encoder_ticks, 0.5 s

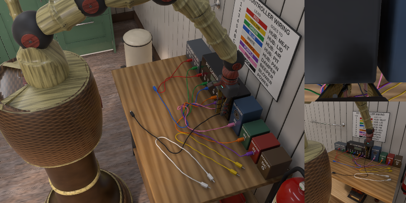R joints 10 64 11 70 -1 37 -11, 711 -125 59, -4 0 -100, 2 -100 0, 12. Torso joints 409. Base. Camera 160 -952 1088, 19 68 -71, 96 -29 -3
2164,2775,2178,2842,2039,2468,1924,12,409,0,0,2048

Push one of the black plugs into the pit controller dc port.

2163,2776,2179,2839,2035,2465,1926,0,409,0,0,2048
